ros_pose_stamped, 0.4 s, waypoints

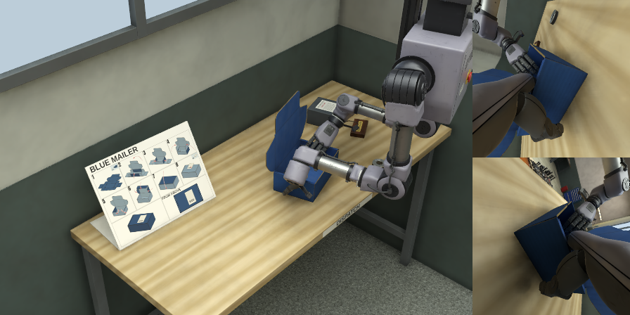R 416 -127 34, 50 10 -86, -13 99 4, 44, tips 15 17 124, 23 76 125, 5 77 125, -13 77 122, -34 77 110. L 415 120 33, 50 -9 -86, 12 99 -4, 44, tips 15 -17 124, 23 -76 126, 5 -76 125, -13 -77 121, -34 -77 110. Base. Camera -286 1792 1451, 39 -71 -58, -88 -48 -1
right_pose: {position: {x: 0.4161, y: -0.1267, z: 0.0342}, orientation: {x: -0.058, y: 0.963, z: 0.036, w: 0.259}}
right_gripper: {position: 0.0442}
right_thumb: {thumb_x: 0.0146, thumb_y: 0.0172, thumb_z: 0.1242}
right_index: {index_x: 0.0232, index_y: 0.0764, index_z: 0.1251}
right_middle: {middle_x: 0.0050, middle_y: 0.0765, middle_z: 0.1251}
right_ring: {ring_x: -0.0134, ring_y: 0.0766, ring_z: 0.1217}
right_little: {little_x: -0.0344, little_y: 0.0771, little_z: 0.1095}
left_pose: {position: {x: 0.4147, y: 0.1198, z: 0.0332}, orientation: {x: 0.051, y: 0.964, z: -0.033, w: 0.260}}
left_gripper: {position: 0.0436}
left_thumb: {thumb_x: 0.0153, thumb_y: -0.0174, thumb_z: 0.1242}
left_index: {index_x: 0.0231, index_y: -0.0762, index_z: 0.1255}
left_middle: {middle_x: 0.0050, middle_y: -0.0759, middle_z: 0.1251}
left_ring: {ring_x: -0.0134, ring_y: -0.0765, ring_z: 0.1213}
left_little: {little_x: -0.0343, little_y: -0.0769, little_z: 0.1097}
base: {forward: 0.0000, left: 0.0000, turn_left: 0.000}

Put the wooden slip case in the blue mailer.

right_pose: {position: {x: 0.4168, y: -0.1265, z: 0.0335}, orientation: {x: -0.058, y: 0.964, z: 0.036, w: 0.259}}
right_gripper: {position: 0.0440}
right_thumb: {thumb_x: 0.0146, thumb_y: 0.0173, thumb_z: 0.1243}
right_index: {index_x: 0.0234, index_y: 0.0762, index_z: 0.1251}
right_middle: {middle_x: 0.0050, middle_y: 0.0764, middle_z: 0.1251}
right_ring: {ring_x: -0.0131, ring_y: 0.0765, ring_z: 0.1212}
right_little: {little_x: -0.0344, little_y: 0.0766, little_z: 0.1094}
left_pose: {position: {x: 0.4147, y: 0.1172, z: 0.0322}, orientation: {x: 0.051, y: 0.964, z: -0.033, w: 0.260}}
left_gripper: {position: 0.0433}
left_thumb: {thumb_x: 0.0154, thumb_y: -0.0175, thumb_z: 0.1242}
left_index: {index_x: 0.0234, index_y: -0.0757, index_z: 0.1255}
left_middle: {middle_x: 0.0050, middle_y: -0.0758, middle_z: 0.1251}
left_ring: {ring_x: -0.0136, ring_y: -0.0766, ring_z: 0.1213}
left_little: {little_x: -0.0345, little_y: -0.0768, little_z: 0.1098}
